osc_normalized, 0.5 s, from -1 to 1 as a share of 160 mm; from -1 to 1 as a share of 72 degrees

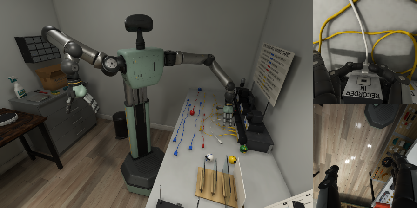R 269 -468 367, 0 0 -100, 42 91 0, 126, tips 0 -75 145, 23 74 147, 0 74 147, -23 74 147. L 446 600 15, 10 0 -99, -63 77 -6, 10, tips 0 17 129, 23 -102 130, 0 -11 132, -23 -104 128. Base. Camera 1082 -474 764, -77 44 -46, 51 86 -2

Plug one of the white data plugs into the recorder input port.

[0.000, 0.000, 0.000, 0.000, 0.000, 0.000, -1.00, 0.000, 0.000, 0.000, 0.000, 0.000, 0.000, 0.000, 0.000, 0.000, 0.000, 0.000, 0.000, 0.001, -0.005, 0.005, 0.000, 0.000, 0.000, 1.00, 0.000, 0.000, 0.000, 0.000, 0.000, 0.000, 0.000, 0.000, 0.000, 0.000, 0.000, 0.000, 0.000, 0.000, 0.000]
